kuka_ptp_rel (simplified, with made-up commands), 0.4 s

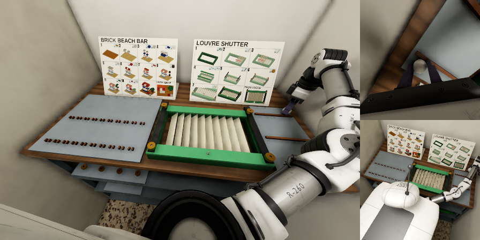R joints 59 101 -82 48 93 -103 -66, 790 -380 858, -1 0 -100, -83 57 0, 35. Torso joints 447. Base. Camera 249 18 1240, 68 16 -72, 22 -97 0

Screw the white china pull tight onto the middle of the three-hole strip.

PTP_REL {A1 -0.29, A2 0.46, A3 0.24, A4 -0.64, A5 0.04, A6 -0.50, A7 -0.28}
GRIP(19.7)
